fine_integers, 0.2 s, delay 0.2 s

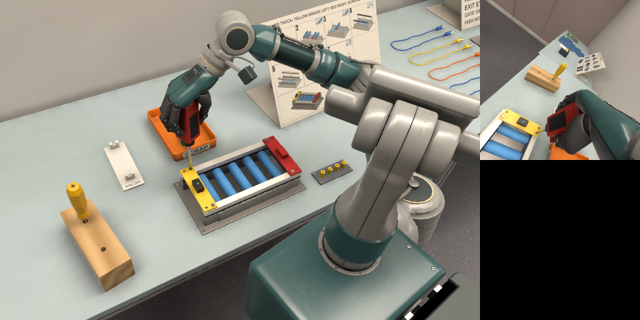R 503 -48 220, -2 1 -100, 21 98 0, 37, tips 4 23 123, 22 71 125, 6 79 126, -13 73 121, -27 74 110. Base. Camera -61 294 865, 50 -43 -75, -61 -79 6
50311,-4824,22031,-3297,-31000,-77,3715,412,2265,12293,2215,7103,12488,592,7857,12559,-1273,7334,12082,-2728,7366,10953,0,0,0

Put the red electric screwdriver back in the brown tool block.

50480,-5059,22458,599,-31110,-215,2279,2940,5277,11325,2002,6392,12305,291,6553,12258,-1144,6797,12014,-2713,7439,10956,-4,9,-3
